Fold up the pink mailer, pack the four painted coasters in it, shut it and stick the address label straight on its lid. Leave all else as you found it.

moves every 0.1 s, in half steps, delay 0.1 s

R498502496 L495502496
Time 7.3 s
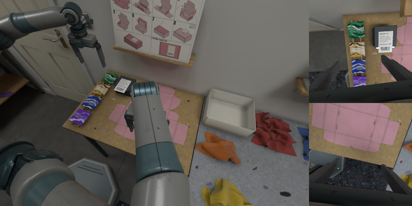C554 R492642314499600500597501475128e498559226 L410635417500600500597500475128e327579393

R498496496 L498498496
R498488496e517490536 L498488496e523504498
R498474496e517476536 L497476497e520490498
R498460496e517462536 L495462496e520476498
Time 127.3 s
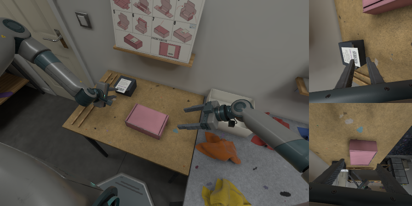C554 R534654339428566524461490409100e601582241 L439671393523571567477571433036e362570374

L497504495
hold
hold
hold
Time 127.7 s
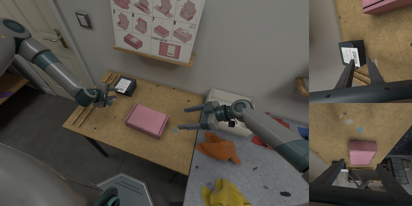C554 R534654339428566524461490409100e601582241 L439671393523571567477571433036e362571374

L506520517500502500500e494530496
L511536539e488552492
L514540555e482560491
L514528555e487552491
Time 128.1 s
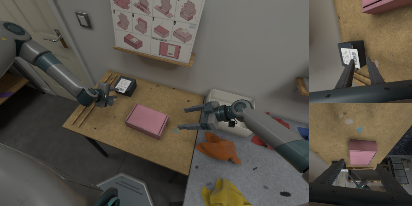C554 R534654339428566524461490409100e601582241 L440673396523571567476571433036e360574373

L515514546e492540493
L510504535
L506492522
L502482508502500499492
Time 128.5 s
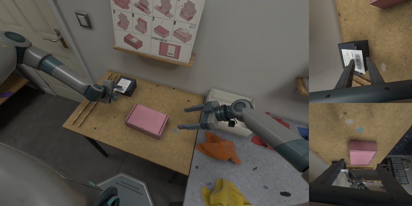C554 R534654339428566524461490409100e601582241 L443677404523571566476570433036e357581372

L500480500
L497484495500500500486
L497490495
L497492495
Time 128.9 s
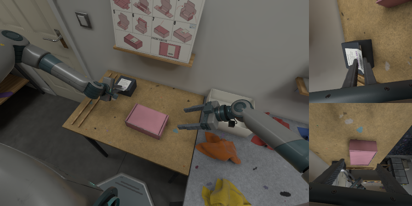C554 R534654339428566524461490409100e601582241 L444674406524571567476571434014e356580372

hold
hold
hold
L497502497500500500486
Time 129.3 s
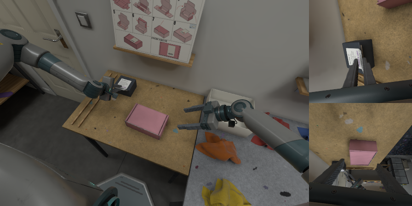C554 R534654339428566524461490409100e601582241 L443673406523571567476571433014e356579372

hold
hold
hold
hold
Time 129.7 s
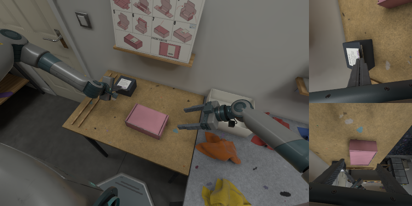C554 R534654339428566524461490409100e601582241 L444672406524571567476571433000e356579372

hold
L497492495
L497476493
L496450491
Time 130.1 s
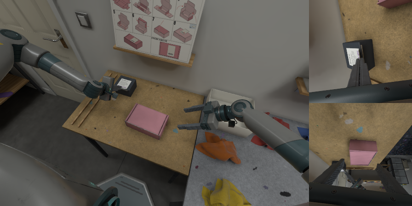C554 R534654339428566524461490409100e601582241 L444672406524570567476571434000e356579372

L496430491e500452504
L496416495e497442503
L499410498e497434503
L500424500
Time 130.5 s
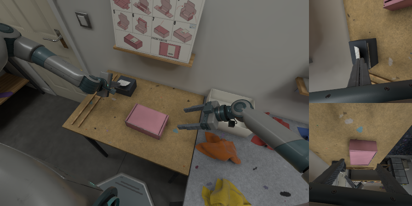C554 R534654339428566524461490409100e601582241 L443662405524571567476571433000e353571372

L500454500
hold
hold
L497502497
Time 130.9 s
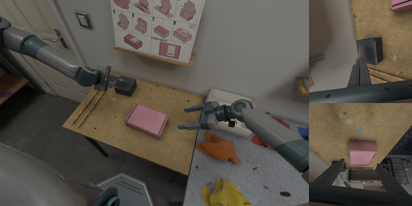C554 R534654339428566524461490409100e601582241 L443652405524571567476571433000e352564372

hold
hold
hold
L497502497
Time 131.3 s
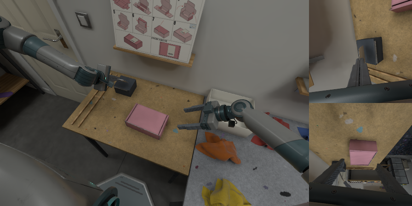C554 R534654339428566524461490409100e601582241 L443652405524571567476571433000e352564372

hold
hold
hold
L531504462500502500500
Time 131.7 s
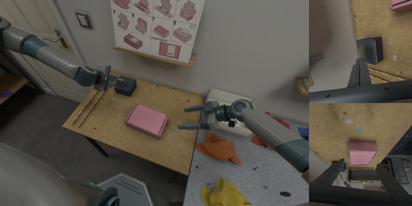C554 R534654339428566524461490409100e601582241 L443652405524571567476571433000e352564372

L564504424
L593506395500504500500e623530527
L601504389500504500500e636530523
L600506388500504500500e645532514
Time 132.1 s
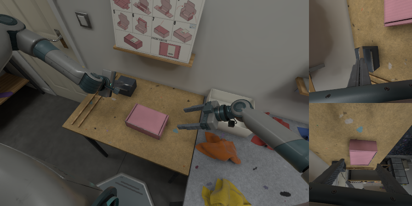C554 R534654339428566524461490409100e601582241 L452652396524571566476571433000e362567374

L599506386500504500500e647532507
L597506385500504500500
L596506387500504500500
L595504390500504500500
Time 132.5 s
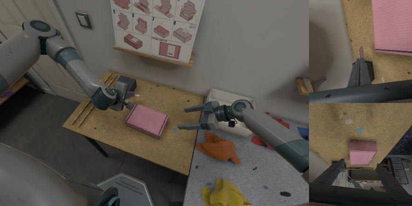C554 R534654339428566524461490409100e601582241 L472653374526571565474571434000e388572376

L590504394500504500500e629532473
L581504403500504500500
L570506417
L550518437500502500500
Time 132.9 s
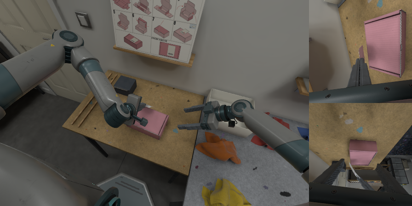C554 R534654339428566524461490409100e601582241 L486653359528571565472571435000e413578372

L533526456
L515526475500502500500
hold
hold
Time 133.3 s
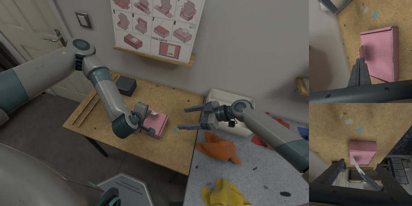C554 R534654339428566524461490409100e601582241 L493656350528571565471570435000e423584367

hold
hold
L496522491
L493544485
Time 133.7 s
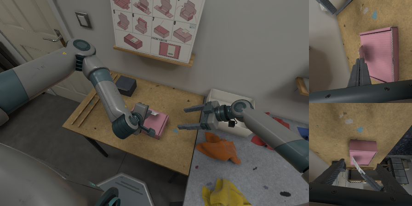C554 R534654339428566524461490409100e601582241 L494657350528571565471571435000e424584367

L487560477e495538494
L486560474
L485560472
L487558471
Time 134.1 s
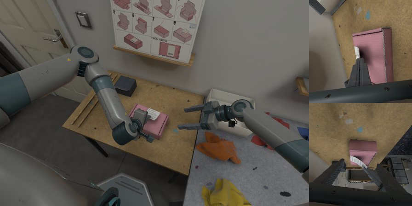C554 R534654339428566524461490409100e601582241 L492665347528571565471571435000e425590365

L489550476
L491540480
L492526488
L494512492500500500512
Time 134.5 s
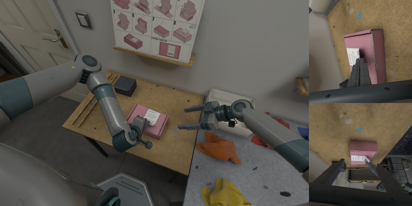C554 R534654339428566524461490409100e601582241 L491674344528571565472571435000e425598362

L496500495
L497492499496500502500
L495486494482500508500
L491486485464500517512e461452531
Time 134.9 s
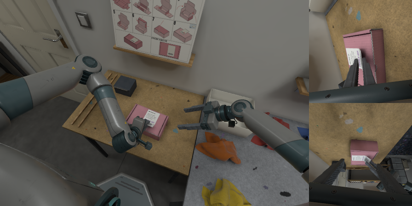C554 R534654339428566524461490409100e601582241 L491675343528571564471570435012e425599362

L486490475447500523500e447444538
L487496471437500527516
L487516471434500528500
L490532474437500525500
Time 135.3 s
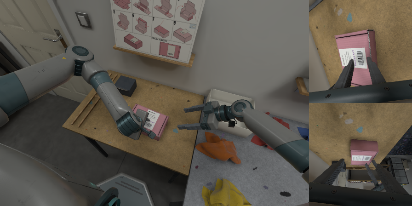C554 R534654339428566524461490409100e601582241 L489673340516590539463543417040e419591367

L493538481455498517500
L497534488
L495528494
L496522495500500500503
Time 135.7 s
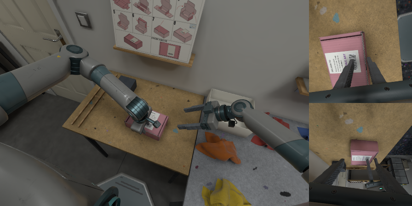C554 R534654339428566524461490409100e601582241 L488679337507598516461517410040e414591369

L497514497
L497510499
L497492499
L501474506
